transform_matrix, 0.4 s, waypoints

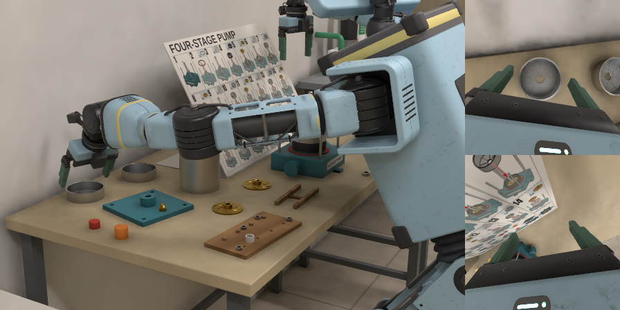R 554 -476 262, -1 0 -100, -35 -94 0, 101. L 756 320 54, 49 -19 -85, -36 -93 0, 110. Base. Camera -400 1586 638, 48 -83 -30, -87 -50 0
right matrix: 0.938 -0.346 -0.007 0.554 -0.346 -0.938 -0.002 -0.476 -0.006 0.004 -1.000 0.262; gripper: 0.101
left matrix: 0.793 -0.361 0.490 0.756 -0.308 -0.933 -0.187 0.320 0.525 -0.003 -0.851 0.054; gripper: 0.110
base: 0.000 0.000 0.000

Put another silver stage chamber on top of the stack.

right matrix: 0.938 -0.346 -0.008 0.554 -0.346 -0.938 -0.002 -0.476 -0.006 0.005 -1.000 0.262
left matrix: 0.794 -0.361 0.490 0.756 -0.309 -0.933 -0.188 0.319 0.525 -0.002 -0.851 0.023; gripper: 0.070
